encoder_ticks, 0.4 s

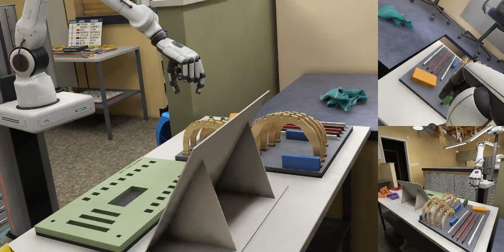R joints -26 16 110 -20 21 15, 620 279 170, -1 0 -100, 95 31 -1, 39, tips 21 24 176, 22 107 178, 9 61 104, -14 57 93, -30 56 83. Torso joints 484. Base. Camera 1762 -983 575, -64 70 -31, 76 65 -10
1752,2233,3298,1824,2287,2221,39,21,24,176,22,107,178,9,61,104,-14,57,93,-30,56,83,484,0,0,2048

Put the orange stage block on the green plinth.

1759,2404,3118,1971,2270,2027,43,21,22,177,22,111,178,9,62,106,-15,57,94,-30,56,84,484,0,0,2048
